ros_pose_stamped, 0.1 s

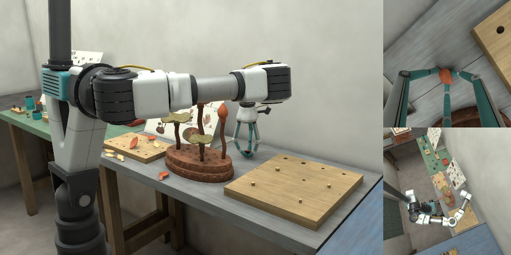R 671 -88 17, 8 4 -100, -88 -46 -9, 16, tips 0 -30 199, 6 3 200, -6 3 199. Base. Camera -327 -885 543, 63 71 -31, 74 -67 -4
pose: {position: {x: 0.6712, y: -0.0881, z: 0.0171}, orientation: {x: -0.855, y: 0.517, z: -0.025, w: 0.038}}
gripper: {position: 0.0165}
thumb: {thumb_x: 0.0000, thumb_y: -0.0302, thumb_z: 0.1994}
index: {index_x: 0.0062, index_y: 0.0034, index_z: 0.1998}
middle: {middle_x: -0.0059, middle_y: 0.0031, middle_z: 0.1993}
base: {forward: 0.0000, left: 0.0000, turn_left: 0.000}

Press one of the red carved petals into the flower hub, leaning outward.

pose: {position: {x: 0.6740, y: -0.0867, z: 0.0262}, orientation: {x: -0.855, y: 0.516, z: -0.025, w: 0.038}}
gripper: {position: 0.0158}
thumb: {thumb_x: 0.0000, thumb_y: -0.0301, thumb_z: 0.1994}
index: {index_x: 0.0061, index_y: 0.0031, index_z: 0.1996}
middle: {middle_x: -0.0054, middle_y: 0.0028, middle_z: 0.1991}
